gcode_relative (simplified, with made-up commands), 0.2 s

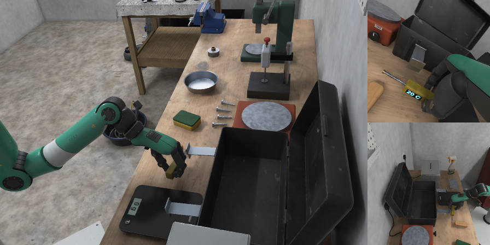R 520 -226 55, 9 -11 -99, 56 -82 14, 21, tips 22 36 153, 30 77 154, 6 77 154. Camera 263 -901 832, 33 70 -64, 86 -50 -10

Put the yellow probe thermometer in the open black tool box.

G91 G1 X-2.2 Y-0.6 Z43.0 A0.7 B-0.7 C0.9 S6.2
